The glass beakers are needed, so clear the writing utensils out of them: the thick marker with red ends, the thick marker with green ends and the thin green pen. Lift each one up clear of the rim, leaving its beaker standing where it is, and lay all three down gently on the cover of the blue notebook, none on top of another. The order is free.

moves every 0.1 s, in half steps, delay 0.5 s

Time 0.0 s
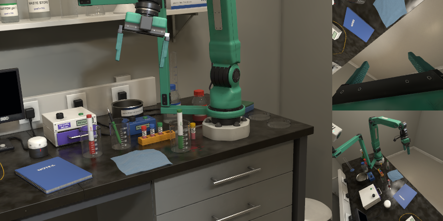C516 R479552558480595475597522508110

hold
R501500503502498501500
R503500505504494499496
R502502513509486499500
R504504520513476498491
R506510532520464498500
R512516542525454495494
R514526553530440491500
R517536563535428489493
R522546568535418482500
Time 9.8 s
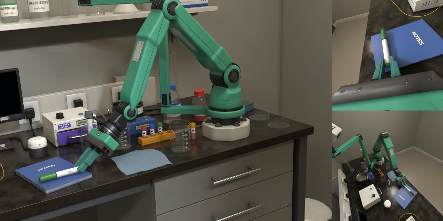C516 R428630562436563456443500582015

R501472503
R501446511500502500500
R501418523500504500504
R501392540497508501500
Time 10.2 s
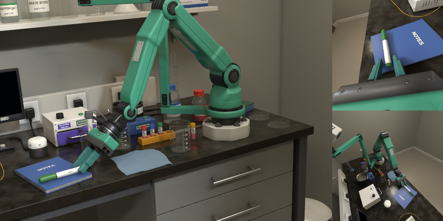C516 R428629562436563456443500582029

R502374558497510501504
R506370578497514501500
R507376593499516504504
R513398601499516504500
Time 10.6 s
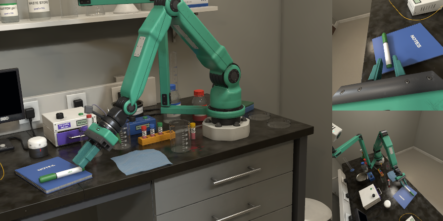C516 R428622563436563456444500583033

R514424604499518504504
R519454603499518504500
R521478602499518504503
R524496600499518504500
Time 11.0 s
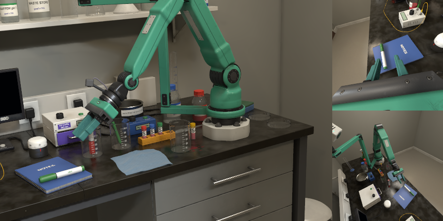C516 R429602574432562460449501586041

R524508594499518504503
R524514582499516504500
R522516566499514504500
R517514550499510502500
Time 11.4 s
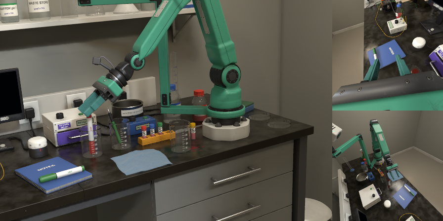C516 R432592590427560466458500591048

R510510533
R504506518
hold
R501502504
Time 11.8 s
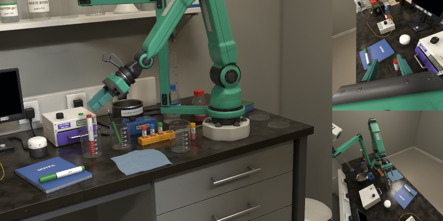C516 R436594603423558472466501594051

hold
hold
R496504501500500500491
R492510497
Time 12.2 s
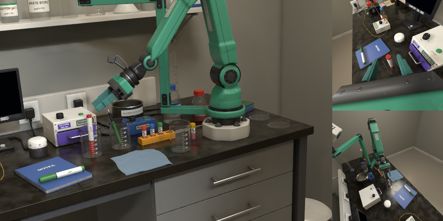C516 R437595607422557474469500595051

R485522495
R479532493
R473538491
R473540491
R479534493
R485524495500500500493
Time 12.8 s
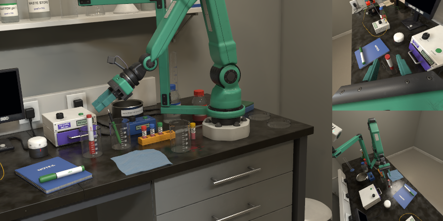C516 R437596608422557474469500595042

R491514497
hold
R498502499
R500500500500500500465
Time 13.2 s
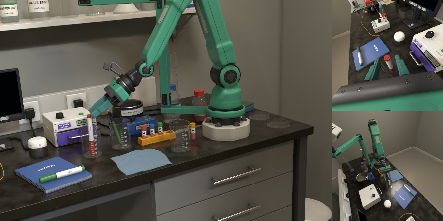C516 R432602606422557474469500595042

hold
hold
hold
R500498500
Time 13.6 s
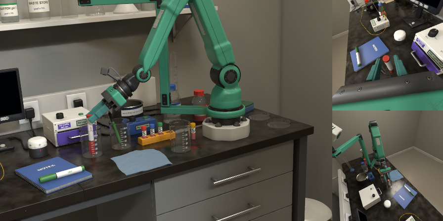C516 R431604606422558474469500595035

R500490500
R500476500
R500454500
R500434500
R500416500
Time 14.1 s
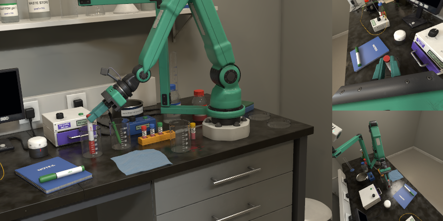C516 R431604606422558474469500595015

R500404500
R500404500
R500410500
R500432500
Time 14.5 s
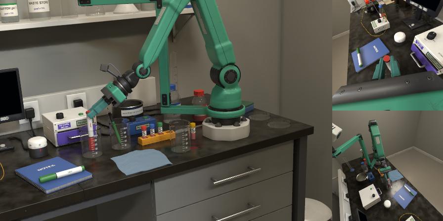C516 R431598606422558474469500595015

R500454500
R502474501
hold
hold
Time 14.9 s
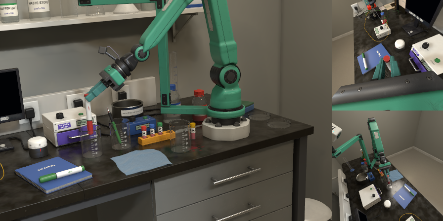C516 R431582606422558474469500595015

hold
hold
R498500499504498501500
R497500497506494502500
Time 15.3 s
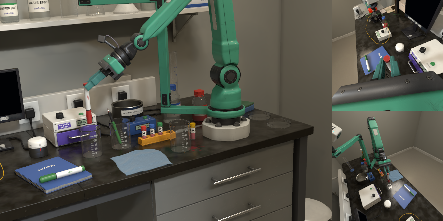C516 R431577606422558474469500595015

R496502492514490502500
R495502490520484504500
R494502485528478505500
R493502483535470507500
R492500479544462508500
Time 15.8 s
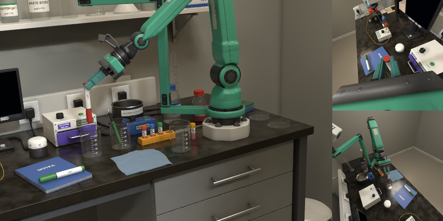C516 R431577606422558474468499595015

R490500473551456511500
R489502469559448513500
R487504464565440515500
R487508462570434517500
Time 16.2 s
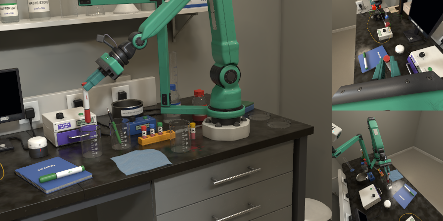C516 R430578604424559474458485589015

R486512460572430517500
R487520458572428517500
R488526458572428519500
R488532458570426519500
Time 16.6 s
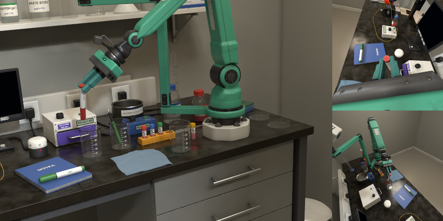C516 R428578599427563472438457566015

R488538458569424521500
R488546458569424521500
R489554456567422520500
R491562457567422520500
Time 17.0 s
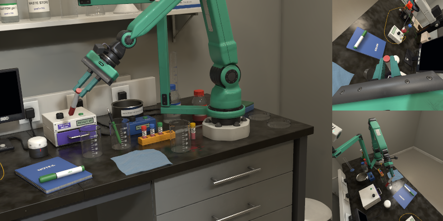C516 R426580593432568471427433516015

R492568455565420519500
R492572455563420521500
R492576455561418520500
R493578458559420519500
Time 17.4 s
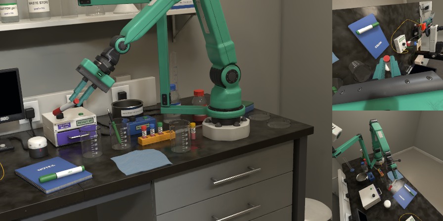C516 R424587586437572470440431460015

R494578460555424518500
R497578463547430516500
R498576468541438516500
R497574472534448513500
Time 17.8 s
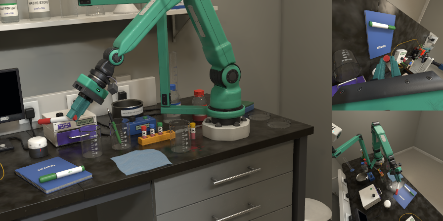C516 R423599579443576470475449418015

R497568476528456511500
R499562483523466508500
R500554487517474506500
R499548491509484503500
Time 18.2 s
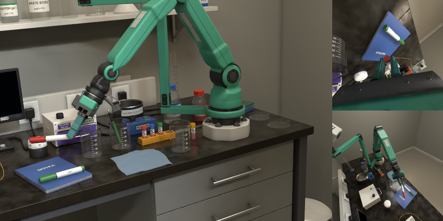C516 R422611573447580470515474405015

R499542496506490502500
R501534498
R500526500
R500518500
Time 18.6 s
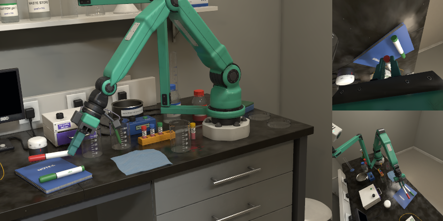C516 R421623569450581470538490408015

R500514500
hold
hold
hold
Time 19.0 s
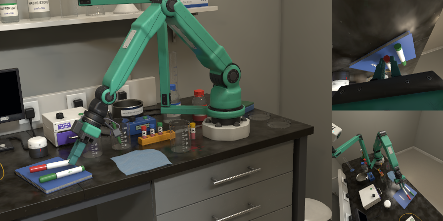C516 R421628569450582470540491409015

hold
R500500500500500500514
hold
hold
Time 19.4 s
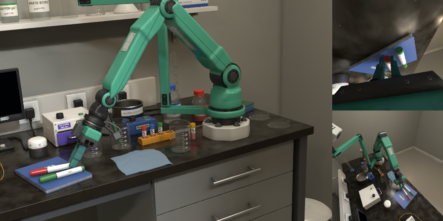C516 R421630569450582470540491409015

hold
R500490500
R500472500
R500436500
R500392500
R499356502
